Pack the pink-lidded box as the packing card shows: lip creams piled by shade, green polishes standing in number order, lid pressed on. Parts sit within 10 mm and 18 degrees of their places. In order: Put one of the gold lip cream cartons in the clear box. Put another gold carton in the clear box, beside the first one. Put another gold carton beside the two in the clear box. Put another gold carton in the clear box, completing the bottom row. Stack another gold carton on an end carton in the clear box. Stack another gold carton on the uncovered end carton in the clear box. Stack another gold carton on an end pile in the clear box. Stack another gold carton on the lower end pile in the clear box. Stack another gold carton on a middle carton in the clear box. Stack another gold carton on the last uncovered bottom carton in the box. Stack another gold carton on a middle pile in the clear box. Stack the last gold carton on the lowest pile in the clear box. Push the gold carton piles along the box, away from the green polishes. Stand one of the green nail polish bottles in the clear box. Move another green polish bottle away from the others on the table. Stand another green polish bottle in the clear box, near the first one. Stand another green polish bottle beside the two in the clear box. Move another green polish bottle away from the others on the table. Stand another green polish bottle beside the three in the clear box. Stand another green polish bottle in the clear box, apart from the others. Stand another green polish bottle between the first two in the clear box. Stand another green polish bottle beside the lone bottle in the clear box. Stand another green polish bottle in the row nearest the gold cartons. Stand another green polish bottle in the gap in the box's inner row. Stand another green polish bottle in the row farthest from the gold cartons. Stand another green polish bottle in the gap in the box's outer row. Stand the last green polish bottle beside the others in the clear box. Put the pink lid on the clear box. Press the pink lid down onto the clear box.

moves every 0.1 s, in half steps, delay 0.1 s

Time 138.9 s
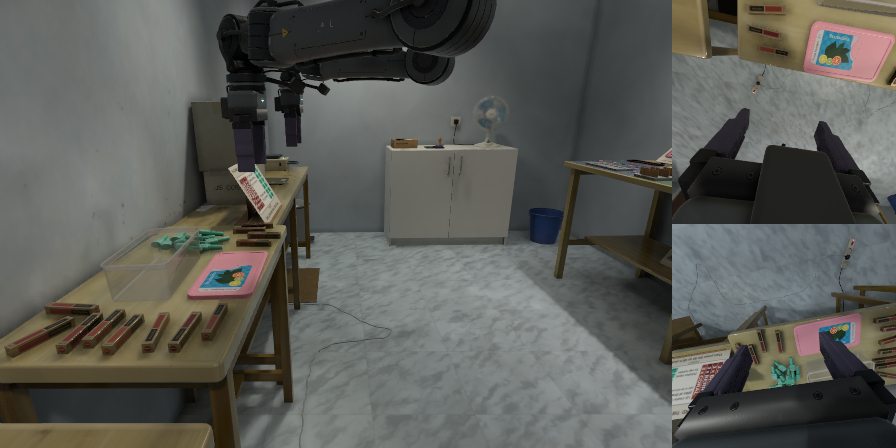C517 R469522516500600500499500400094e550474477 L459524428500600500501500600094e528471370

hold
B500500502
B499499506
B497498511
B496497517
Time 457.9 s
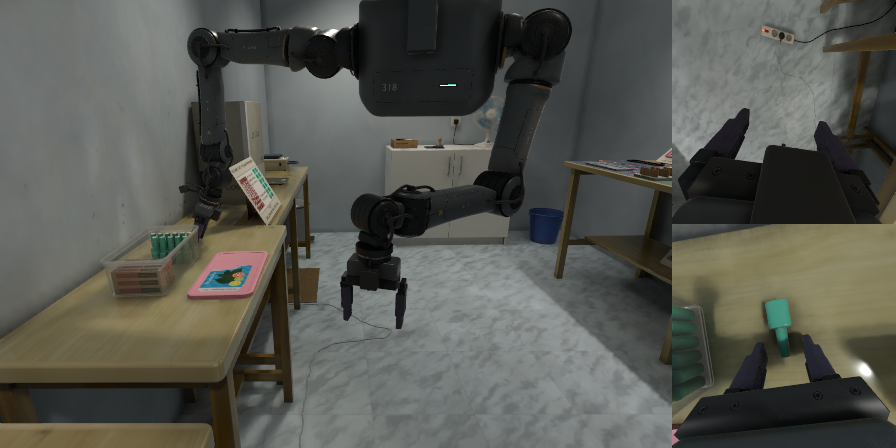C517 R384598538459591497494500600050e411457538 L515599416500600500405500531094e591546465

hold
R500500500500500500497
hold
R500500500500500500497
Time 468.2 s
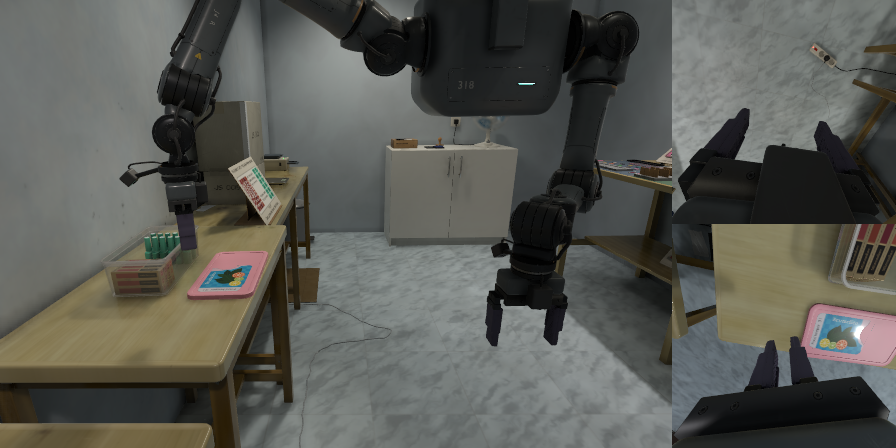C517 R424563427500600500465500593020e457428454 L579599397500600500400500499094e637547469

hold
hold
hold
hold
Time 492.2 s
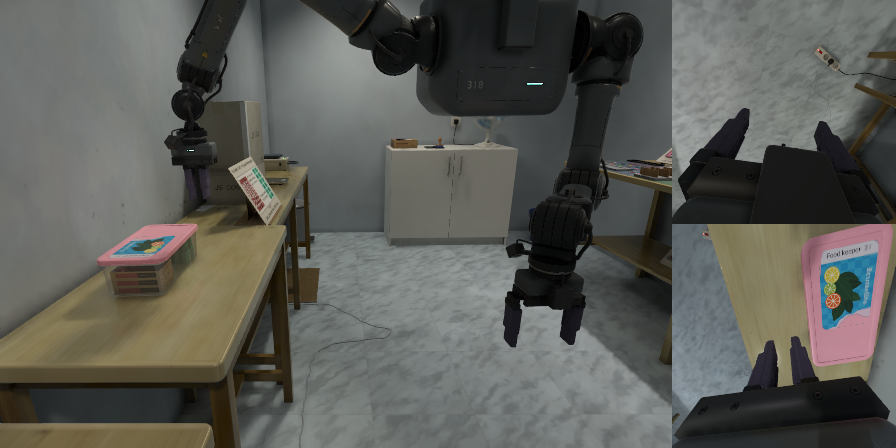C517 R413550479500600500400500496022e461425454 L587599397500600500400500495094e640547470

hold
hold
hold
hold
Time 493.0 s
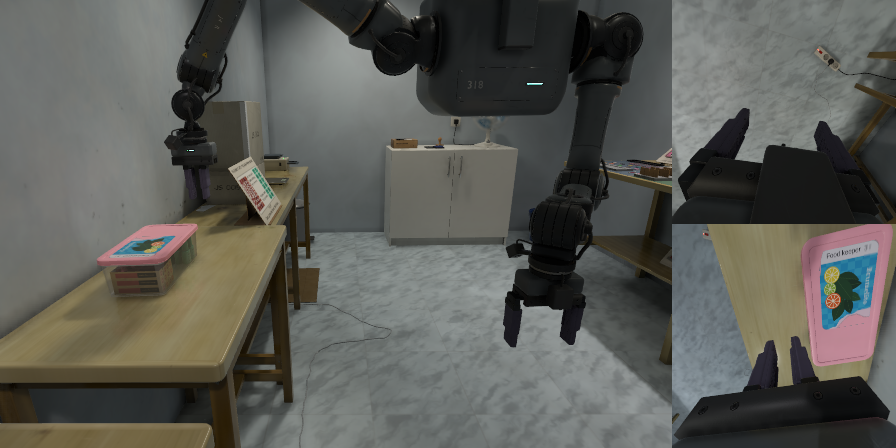C517 R413550479500600500400500496022e461425454 L587599397500600500400500495094e640547470

done
